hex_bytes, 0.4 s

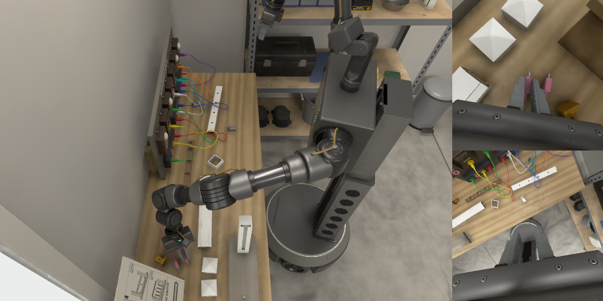R 137 752 1091, -20 98 6, 27 0 96, 26. L -165 1291 418, 22 88 -42, -89 0 -45, 12. Base. Camera 2101, 0 81 59, 100 0 0

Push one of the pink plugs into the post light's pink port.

800800800800800800C429398293A36A67FDA7DFFF800800800
